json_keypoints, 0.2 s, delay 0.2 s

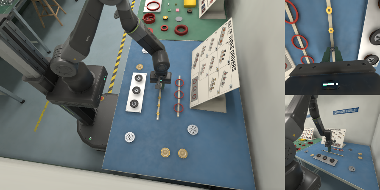R 518 37 30, 0 0 -100, -100 0 0, 15. Base. Camera 551 -449 840, -14 46 -88, 99 13 -9
{"arm": {"points": [518.0, 37.3, 150.1, 535.6, 36.9, 30.1, 500.9, 36.9, 30.1]}, "base": [0.0, 0.0, 0.000]}

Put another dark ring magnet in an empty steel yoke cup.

{"arm": {"points": [472.9, 27.8, 181.7, 487.8, 27.2, 61.7, 458.1, 27.2, 61.7]}, "base": [0.2, -0.1, 0.000]}
